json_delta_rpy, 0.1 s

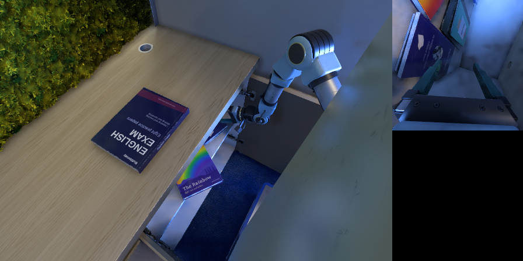R 742 -296 144, 89 16 -42, 40 11 91, 80. Camera 415 301 1028, 33 -45 -83, -85 -53 -5

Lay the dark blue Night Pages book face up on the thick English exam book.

{"arm": {"position": {"x": 15.4, "y": -1.7, "z": -12.8}, "rotation": {"roll": 0.4, "pitch": -1.2, "yaw": -1.5}}}
